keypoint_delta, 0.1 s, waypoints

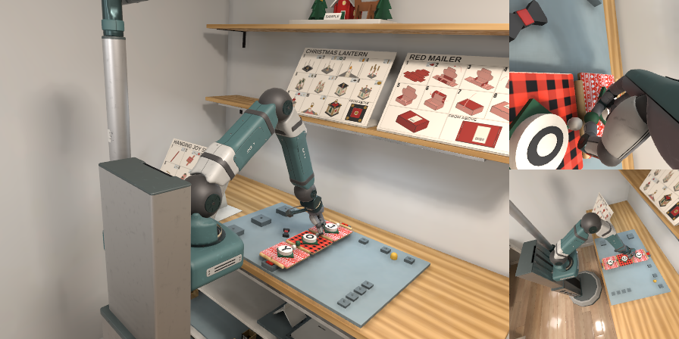R 295 655 1297, 42 90 -15, 22 6 97, 4, tips 18 33 106, 18 58 108, 6 45 64. Base. Camera 1582, 2 30 95, 100 -5 0

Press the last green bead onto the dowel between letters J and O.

R500500501501499503499499494t502518489i504479486m500500500
